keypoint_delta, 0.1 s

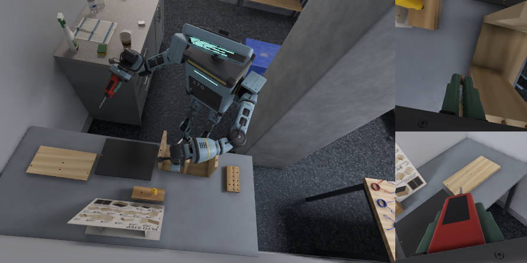R -363 899 744, -48 58 -66, -81 0 59, 42. L 36 1041 335, 1 100 -1, 12 1 99, 6. Base. Camera 2058, 13 87 48, 99 -15 0

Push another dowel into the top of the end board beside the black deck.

R500499501493501505509501493 L458477517498500493499500506 B500500500
